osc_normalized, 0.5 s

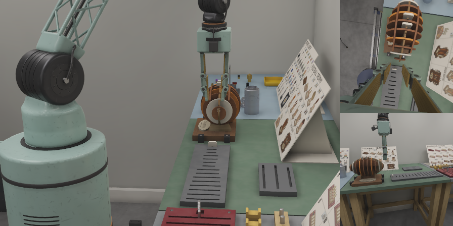R 571 -418 186, 2 0 -100, -1 -100 0, 45. Base. Camera -1321 -517 700, 95 13 -29, 13 -99 -3

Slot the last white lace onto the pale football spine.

[-0.318, 0.036, -0.613, -0.009, 0.007, 0.002, 0.49, 0.000, 0.000, 0.000]
